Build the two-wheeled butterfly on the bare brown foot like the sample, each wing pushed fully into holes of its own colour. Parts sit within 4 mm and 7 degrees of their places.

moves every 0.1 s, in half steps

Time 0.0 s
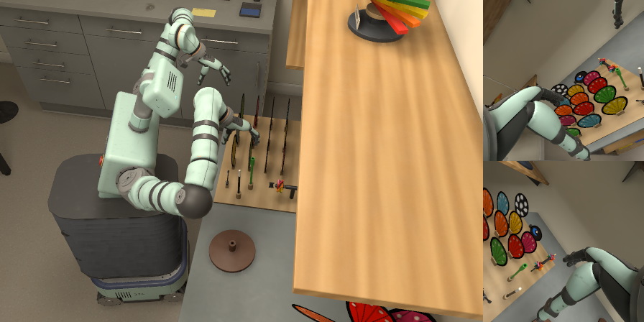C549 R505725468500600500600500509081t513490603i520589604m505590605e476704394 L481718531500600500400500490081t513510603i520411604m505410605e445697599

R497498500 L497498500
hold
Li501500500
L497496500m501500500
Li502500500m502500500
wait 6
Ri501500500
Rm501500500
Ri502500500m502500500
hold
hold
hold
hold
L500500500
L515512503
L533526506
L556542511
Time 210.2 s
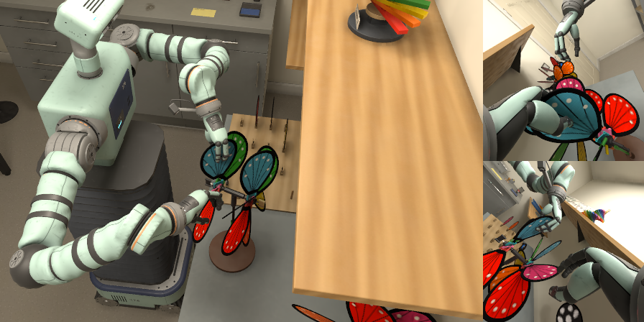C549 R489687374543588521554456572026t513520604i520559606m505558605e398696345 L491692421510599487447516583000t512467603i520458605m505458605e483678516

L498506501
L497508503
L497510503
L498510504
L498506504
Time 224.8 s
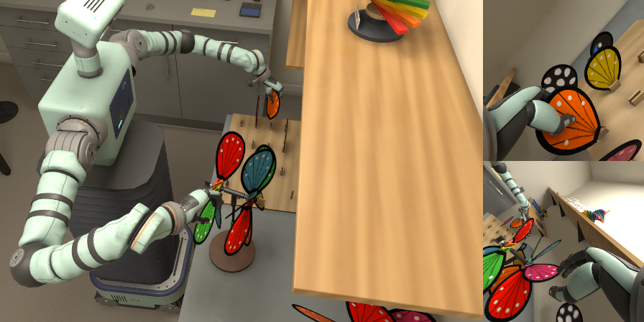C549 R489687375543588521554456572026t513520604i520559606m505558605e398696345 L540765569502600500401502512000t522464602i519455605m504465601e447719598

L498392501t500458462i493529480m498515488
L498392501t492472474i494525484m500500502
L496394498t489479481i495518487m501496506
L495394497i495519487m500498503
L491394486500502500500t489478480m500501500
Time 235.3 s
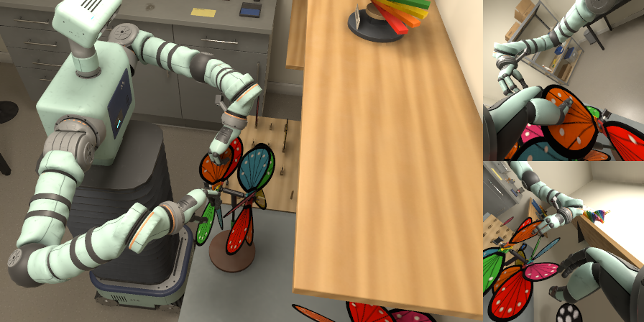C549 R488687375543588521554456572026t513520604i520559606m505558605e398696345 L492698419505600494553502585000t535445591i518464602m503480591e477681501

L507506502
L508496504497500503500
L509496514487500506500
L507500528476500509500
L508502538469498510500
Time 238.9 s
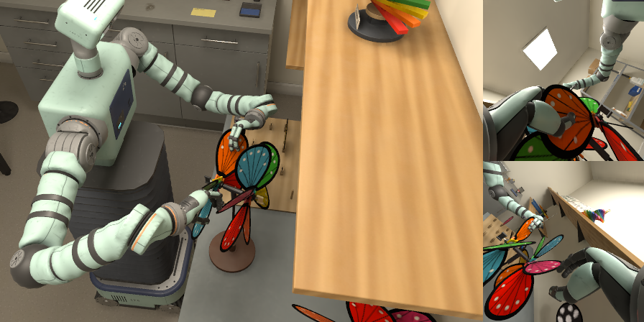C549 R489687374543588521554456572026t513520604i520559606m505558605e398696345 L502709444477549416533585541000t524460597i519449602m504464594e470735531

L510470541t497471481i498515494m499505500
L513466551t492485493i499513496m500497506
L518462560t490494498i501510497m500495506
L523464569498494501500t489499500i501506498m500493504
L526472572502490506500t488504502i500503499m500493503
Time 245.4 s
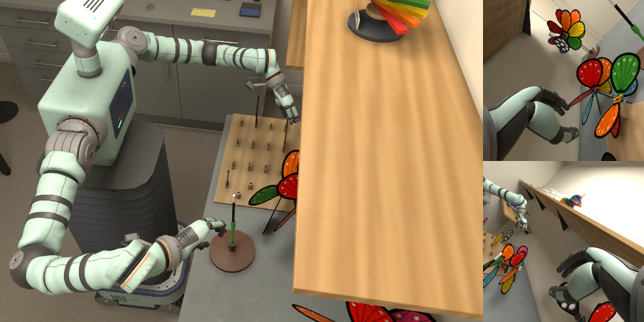C549 R490688359541585533568447551026t513520604i520559606m505558605e397698345 L545724494529595493454520587032t512483604i520438605m505438605e476713567

R499498483507506502500 L489482455501536489500
R500498484507506502500 L488484453503534487500
R499496486507506502500e506506501 L489486455504534489500
R499496486507506502500e507514502 L489488455502534490500
R500498484507506502500e507512502 L488490453501534489500
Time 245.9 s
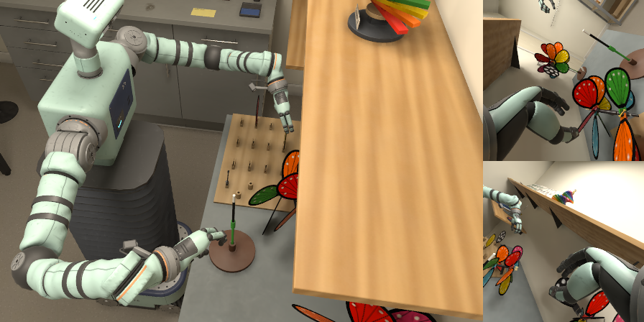C549 R491688353541583537572445543026t513520604i520559606m505558605e397700345 L543721481535592485488520597032t512483604i520438605m505438605e480712559

R498498488504506502500e506506501 L489490452501536489500
R498496494504504502500 L489492452504534489500
R499496496 L488492453504532489500
R498496494503502500500 L489494458502532490500
R498496494503504500500 L491494466501524492500
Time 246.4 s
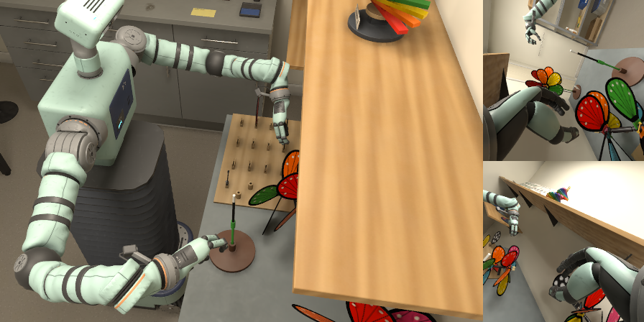C549 R491688350541582539574445538026t513520604i520559606m505558605e398700346 L540719467538589476521517596032t512483604i520438605m505438605e483709547

R497498497 L492496478501516494500
R497496500501500502500 L495496491500508497500
hold
R498496504
hold
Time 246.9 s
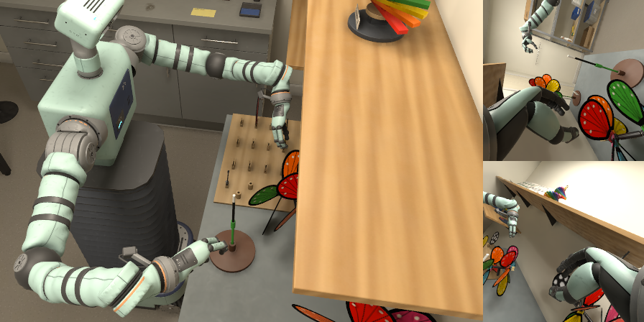C549 R491688349541582540575445537026t513520604i520559606m505558605e398700345 L539719463538588473529516594032t512483604i520438605m505438605e483709544

hold
hold
R497502503 L497502503
R498514501e510530502 L500516503e503520497
R500530503e517552502 L500532503e507538499
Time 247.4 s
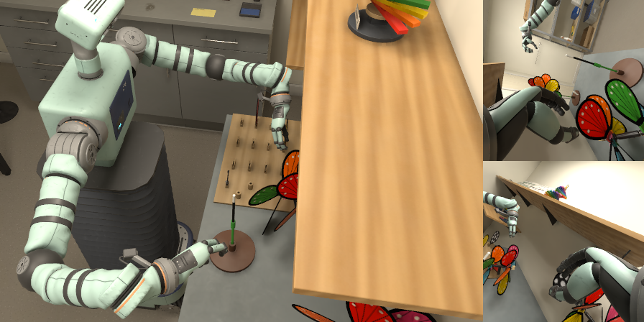C549 R491691349541582540575445536026t513520604i520559606m505558605e399703346 L539722463538588473529516594032t512483604i520438605m505438605e483710544

R503544503e515562503 L500546503500500503500e510550502
R503550503e513564503 L501550502e509550505
R498546504e510558502 L498546501e509550505
R495534504e507548499 L497536503e512544505
R494532502e507546499 L495532504e514542507
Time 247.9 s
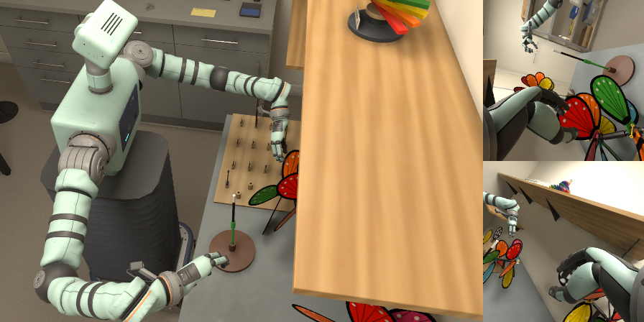C549 R492704349541582540575445536026t513520604i520559606m505558605e401719346 L540736463537589473529516594032t512483604i520438605m505438605e486724546

R495536504500500500500e510550500 L495534504e514544507
R497532503e510546500 L496530501e515540509
R496518501e509536498 L498518501499500498500e518530509
R494502502e506520498 L497502503e512512505
L494492502
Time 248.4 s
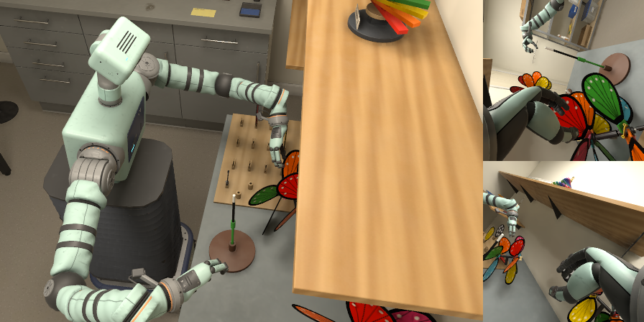C549 R491710349541582540575445536026t513520604i520559606m505558605e403730346 L540741463538588473529517594032t512483604i520438605m505438605e490734549

hold
hold
hold
hold
R500498503 Le505476512
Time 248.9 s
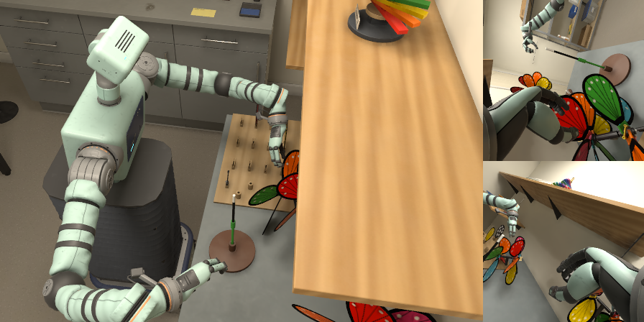C549 R491710349541582540575445536026t513520604i520559606m505558605e403729346 L539741463538588473529517594032t512483604i520438605m505438605e490733549

Le507450525
Le507440528
Le506438521
L497498503500502500500e504440515
Le504442507
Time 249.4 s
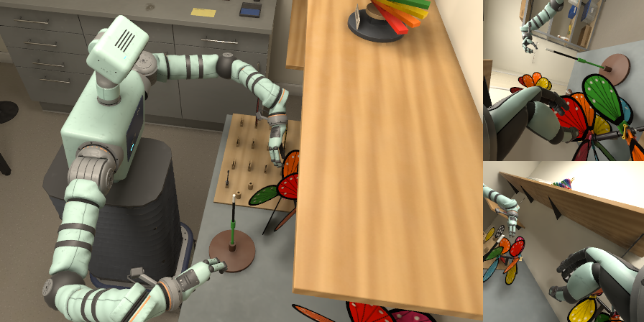C549 R491710349541582540575445536026t513520604i520559606m505558605e403729346 L539741463538588473529516594032t512483604i520438605m505438605e491717556

L500498503500500500500
hold
hold
L507512502
L514528501500498497500e503512487
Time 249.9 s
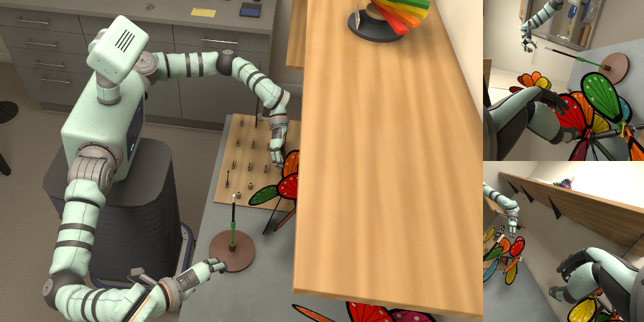C549 R491710349541582540575445536026t513520604i520559606m505558605e403729346 L540743463538588473529516594032t512483604i520438605m505438605e491714556

L520536499502498496500
L521540494
L521542488
L517542483
L514544483500498497500
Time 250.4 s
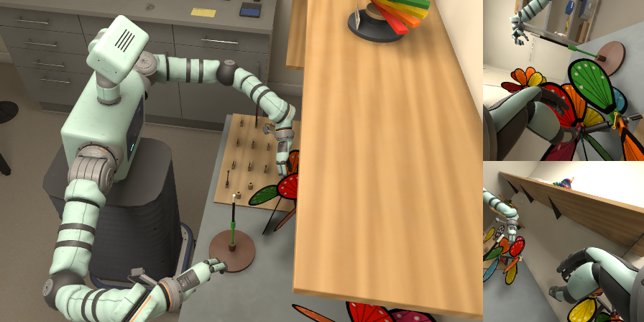C549 R491710349541582540575445536026t513520604i520559606m505558605e403729346 L547756460540588474529515595032t512483604i520438605m505438605e492720550

L514544486
L516544492
L516544497500500500500
L513538500
L510530502
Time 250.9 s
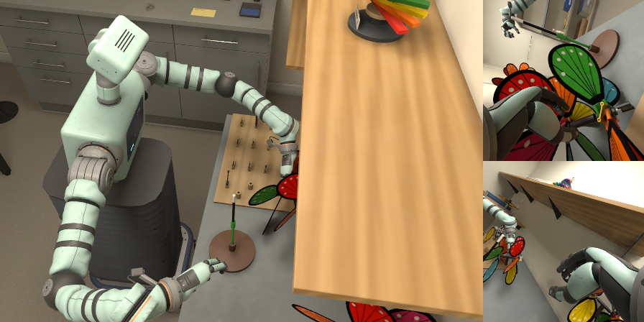C549 R491710349541582540575445536026t513520604i520559606m505558605e403729346 L551768458540588474529515595032t512483604i520438605m505438605e491728542

L504514502
hold
hold
L502512499
L508530494
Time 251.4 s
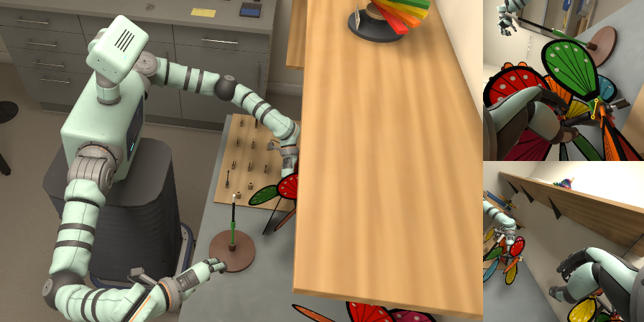C549 R491710350541582540575445536026t513520604i520559606m505558605e403729346 L553772457540588474529515595032t512483604i520438605m505438605e491730540

L511536491498500501500
L510532490
L508528491
L506522492
L502510496
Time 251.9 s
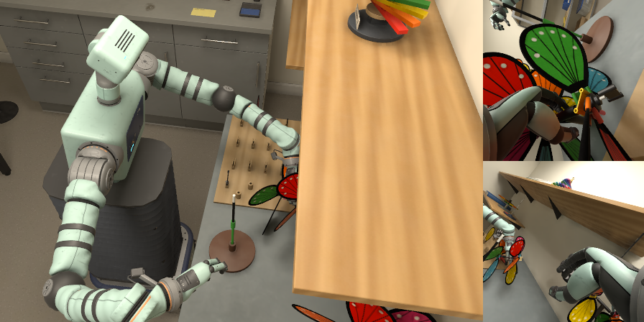C549 R491710349541582540575445536026t513520604i520559606m505558605e403729346 L556780454539588474529515595032t512483604i520438605m505438605e489734530

hold
L498496504
hold
Lt501497500i500502500m500503500
Lt501494500i500504500m500505500
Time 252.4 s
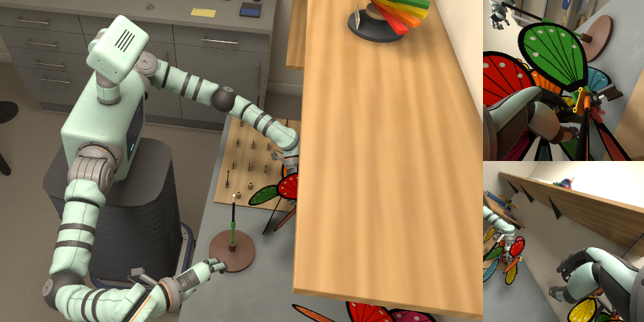C549 R491710349541582540575445536026t513520604i520559606m505558605e403729346 L556781454540588474528515595030t513482604i520439605m505440605e489734529

hold
Lt500496500i500504500m500505500
Lt500496500i500504500m500505500
Li500504500m500505500
Lt500497500i500504500m500505500
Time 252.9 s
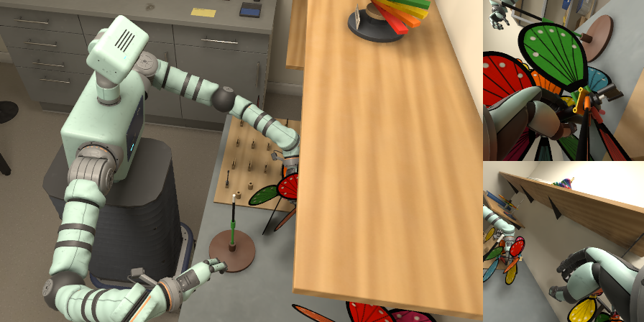C549 R491710349541582540575445536026t513520604i520559606m505558605e403729346 L556781454540588474528515595016t513475604i520446605m505447605e489734529

Lt500496500i500504500m500505500
Li500504500m500505500
Lt500496500i500504500m500505500
Lt500501500i500499500m500505500
Lt500495498i499502499m500502498
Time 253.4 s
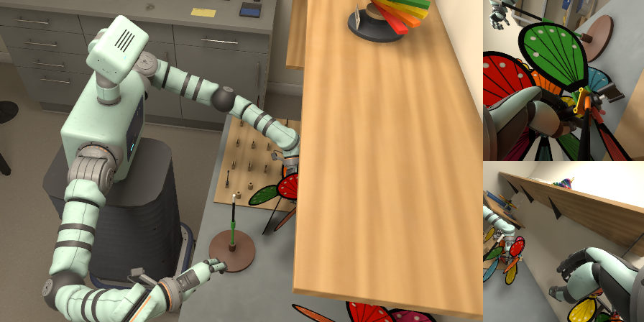C549 R491710349541582540575445536026t513520604i520559606m505558605e403729346 L556781454540588474528515595010t513474605i520448605m505453606e489734529

Lt501485494i499507497m500505496
Lt501483495
Lt501483494i499508497m499507497
Lt501483494i498509497m499507497
Li498510497
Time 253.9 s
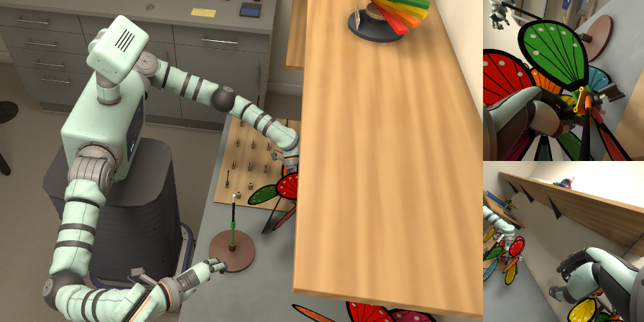C549 R491710349541582540575445536026t513520604i520559606m505558605e403729346 L556781454540588474528515595006t514470604i520448605m505455604e489734529

Li498511497
Lm500504498
hold
hold
hold
L497486503
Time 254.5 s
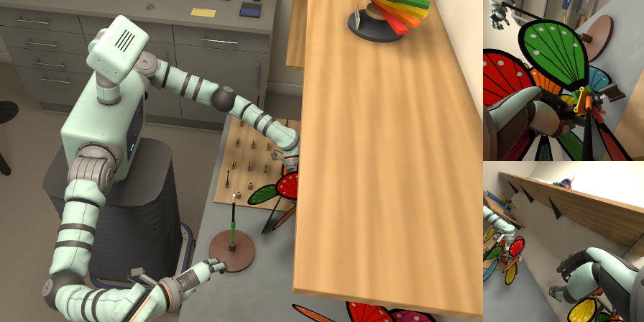C549 R491710349541582540575445536026t513520604i520559606m505558605e403729346 L556781454540588474528515595005t514470604i520449605m505456604e489734529

L497476503
L497468503
L496462501
L497456503t502480492i498512496e508476506
L497452503t502478490i497513495m499505498e509472508
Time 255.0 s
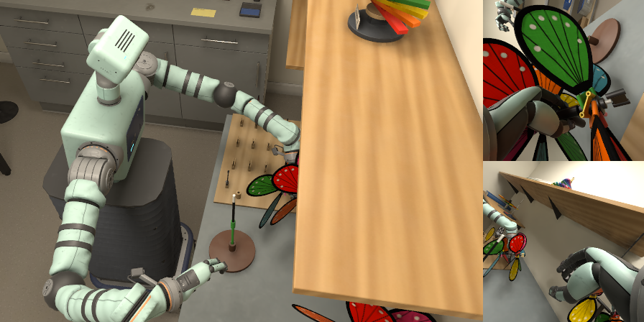C549 R491710349541582540575445536026t513520604i520559606m505558605e403729346 L556773454540588474528515595005t513470604i521449605m505456603e491730532

L496456501t503476489i497515494m499506498
L497464503
L497478503m500506497
hold
hold
